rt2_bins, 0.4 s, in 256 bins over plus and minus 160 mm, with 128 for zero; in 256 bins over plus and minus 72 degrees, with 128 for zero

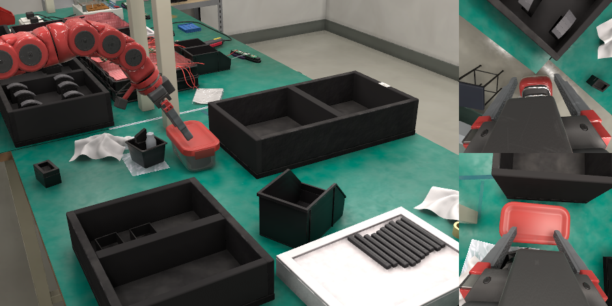R 690 -572 91, 32 -35 -88, -74 -67 0, 80. L 618 -44 162, 0 0 -100, 0 -100 0, 80. Camera -480 -1108 675, 84 30 -46, 32 -95 -3

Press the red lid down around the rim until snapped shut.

0 121 133 169 128 128 128 20 128 128 128 128 128 128 0
